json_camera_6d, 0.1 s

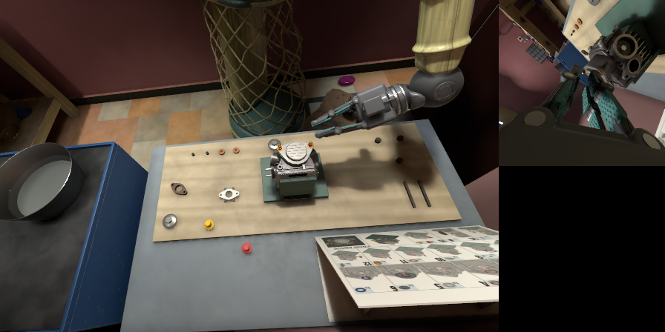R 173 -91 562, -87 31 39, 32 95 -5, 16. Camera 670, -10 -47 -87
{"arm": {"position": [0.173, -0.091, 0.562], "rotation": [0.384, -0.076, 0.920, 0.316, 0.947, -0.054], "gripper": 0.016}}

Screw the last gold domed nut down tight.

{"arm": {"position": [0.166, -0.097, 0.561], "rotation": [0.461, -0.275, 0.843, 0.491, 0.871, 0.016], "gripper": 0.016}}
